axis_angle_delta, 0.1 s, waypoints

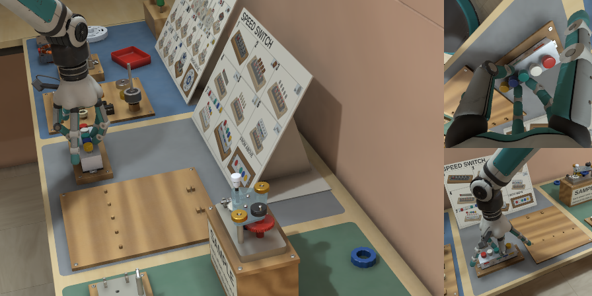R 507 420 871, 0 0 -100, 100 -8 0, 30, tips 0 -23 147, 105 -34 136, 14 18 146, -14 19 146, -103 -33 138. Camera 335 -1027 1642, 28 82 -50, 93 -35 -6

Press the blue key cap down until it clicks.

position: -0.1 -1.0 0.0; rotation: -0.88 0.42 0.23 0.5; gripper: 3.2; thumb: 0.0 -0.1 0.0; index: 0.7 -0.2 -0.6; middle: 0.1 0.1 0.0; ring: -0.1 0.1 0.0; little: -1.0 -0.3 -0.8
